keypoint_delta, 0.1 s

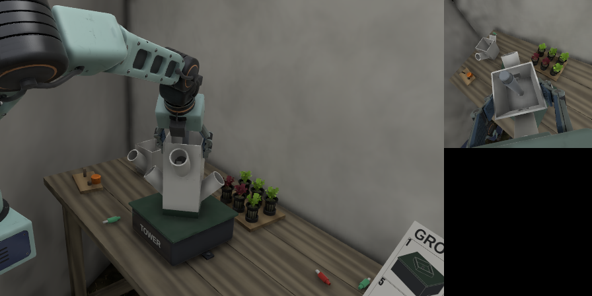R -63 397 895, 4 82 57, 100 0 -7, 89. Base. Camera 653, 3 40 92, 100 -7 0

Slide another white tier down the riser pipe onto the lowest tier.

R500501500477500502523500498 B500500500
